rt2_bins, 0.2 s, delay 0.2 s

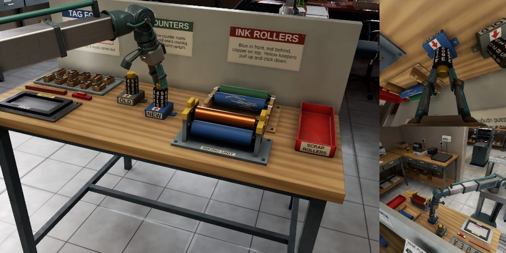R 709 -437 972, 27 -17 -95, 53 85 0, 26. Base. Camera -302 -844 1388, 85 25 -47, 30 -95 4

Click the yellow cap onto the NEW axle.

0 128 128 126 128 128 128 254 128 128 128
